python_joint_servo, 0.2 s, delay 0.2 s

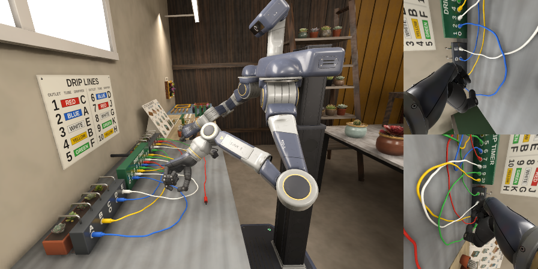R joints 61 59 -111 123 2 -87 23, 443 -240 86, 27 -65 -71, 88 46 -8, 9, tips 18 30 106, 18 64 108, 6 43 74, -10 40 66, -21 39 59. L joints 80 44 -102 123 4 -81 -3, 440 297 85, 20 64 -75, -90 42 12, 9, tips 18 -30 106, 18 -64 107, 6 -43 74, -10 -40 66, -22 -39 59. Torso joints 560. Base. Camera 322 845 458, 3 -95 -30, -100 -2 -4
right.servo_j([1.073, 1.036, -1.930, 2.153, 0.032, -1.519, 0.403])
right.gripper.move(0.009)
right.move_thumb(0.018, 0.030, 0.106)
right.move_index(0.018, 0.064, 0.108)
right.move_middle(0.006, 0.043, 0.074)
right.move_ring(-0.010, 0.040, 0.066)
right.move_little(-0.021, 0.039, 0.059)
left.servo_j([1.394, 0.775, -1.774, 2.150, 0.069, -1.413, -0.047])
left.gripper.move(0.009)
left.move_thumb(0.018, -0.030, 0.106)
left.move_index(0.018, -0.064, 0.107)
left.move_middle(0.006, -0.043, 0.074)
left.move_ring(-0.010, -0.040, 0.066)
left.move_little(-0.022, -0.039, 0.059)
torso.move(0.560)
base.move(0.000, 0.000, 0.000)

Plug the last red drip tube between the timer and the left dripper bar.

right.servo_j([1.382, 1.059, -2.041, 2.217, -0.031, -1.507, 0.524])
right.move_index(0.017, 0.064, 0.108)
right.move_middle(0.006, 0.043, 0.075)
right.move_little(-0.022, 0.039, 0.059)
left.servo_j([1.279, 0.583, -1.897, 2.198, -0.297, -1.740, 0.227])
left.move_index(0.018, -0.065, 0.107)
left.move_ring(-0.010, -0.041, 0.066)
left.move_little(-0.021, -0.040, 0.059)
torso.move(0.559)
